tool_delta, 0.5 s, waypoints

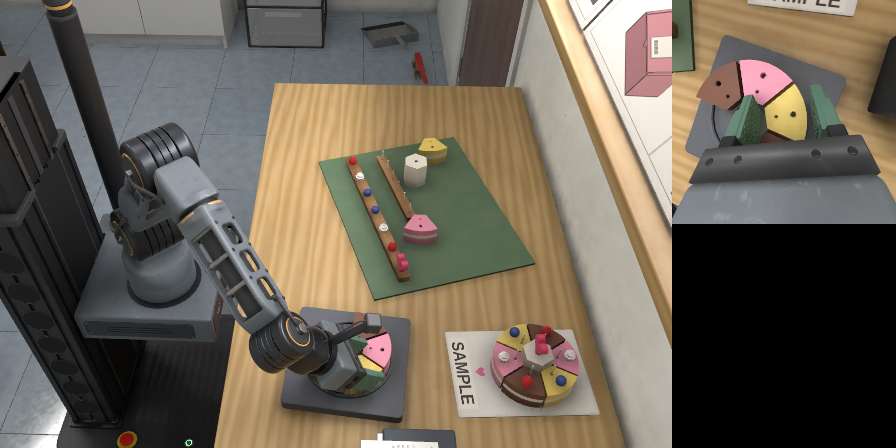R 45 931 584, 66 71 25, 36 0 -93, 57. Base. Camera 1002, 0 72 70, 100 0 0

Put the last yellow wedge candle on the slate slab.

R516499484500500500502 B500500500
